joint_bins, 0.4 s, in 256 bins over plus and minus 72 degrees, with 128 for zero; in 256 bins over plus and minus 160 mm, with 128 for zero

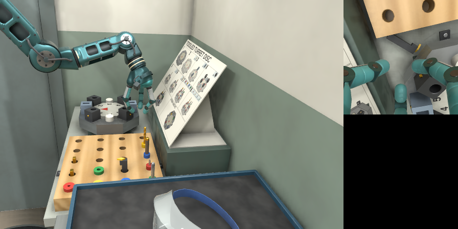R joints -27 28 77 -33 -83 -125, 544 167 975, -1 0 -100, -85 52 1, 36, tips 0 -27 152, 23 13 152, -23 13 153. Torso joints 822. Base. Camera 636 -767 1387, 3 91 -42, 100 0 6

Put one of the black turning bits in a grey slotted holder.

130 124 123 135 148 114 63 128 128 128 128 128 128 128 128 128 128 128 128 128
